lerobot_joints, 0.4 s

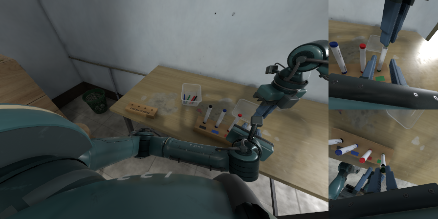R joints 103 31 -103 86 -78 85 -160, 512 -141 170, 0 0 -100, 55 -83 0, 12. L joints 40 -1 -74 102 -24 -81 64, 474 -130 128, 91 -24 -34, -25 -97 -1, 32. Torso joints 286. Base. Camera 102 36 495, 62 31 -72, 45 -89 0
{"right_j1.pos": 103.3, "right_j2.pos": 30.6, "right_j3.pos": -102.8, "right_j4.pos": 86.2, "right_j5.pos": -78.2, "right_j6.pos": 85.2, "right_j7.pos": -159.9, "right_grip.pos": 11, "left_j1.pos": 40.3, "left_j2.pos": -1.1, "left_j3.pos": -74.1, "left_j4.pos": 102.3, "left_j5.pos": -23.6, "left_j6.pos": -81.2, "left_j7.pos": 64.0, "left_grip.pos": 29, "t1.pos": 286.2, "forward.pos": 0.0, "left.pos": 0.0, "turn_left.pos": 0.0}

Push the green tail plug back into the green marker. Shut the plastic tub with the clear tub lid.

{"right_j1.pos": 103.0, "right_j2.pos": 30.6, "right_j3.pos": -102.9, "right_j4.pos": 86.2, "right_j5.pos": -78.4, "right_j6.pos": 84.9, "right_j7.pos": -159.9, "right_grip.pos": 0, "left_j1.pos": 40.3, "left_j2.pos": -1.1, "left_j3.pos": -74.1, "left_j4.pos": 102.3, "left_j5.pos": -23.6, "left_j6.pos": -81.2, "left_j7.pos": 63.9, "left_grip.pos": 29, "t1.pos": 286.1, "forward.pos": 0.0, "left.pos": -0.1, "turn_left.pos": 0.0}
